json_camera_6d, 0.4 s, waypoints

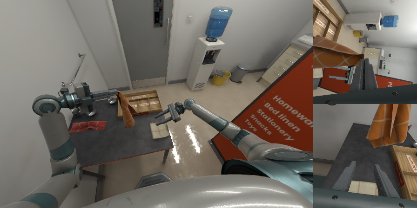R 3 121 762, -85 45 27, -20 -75 63, 50. L -223 -63 559, 70 -26 66, 14 -86 -48, 2. Base. Head -12 50. Camera 1634, 0 -64 -77
{"right": {"position": [0.003, 0.121, 0.762], "rotation": [-0.487, -0.478, -0.731, -0.202, -0.753, 0.627], "gripper": 0.050}, "left": {"position": [-0.223, -0.063, 0.559], "rotation": [-0.696, -0.431, 0.574, 0.135, -0.864, -0.485], "gripper": 0.002}, "base": [0.000, 0.000, 0.000], "head": [-0.209, 0.877]}

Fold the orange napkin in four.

{"right": {"position": [0.004, 0.121, 0.762], "rotation": [-0.487, -0.478, -0.731, -0.202, -0.753, 0.627], "gripper": 0.050}, "left": {"position": [-0.213, -0.050, 0.548], "rotation": [-0.515, -0.539, 0.666, 0.215, -0.834, -0.509], "gripper": 0.000}, "base": [0.000, 0.000, -0.001], "head": [-0.209, 0.877]}
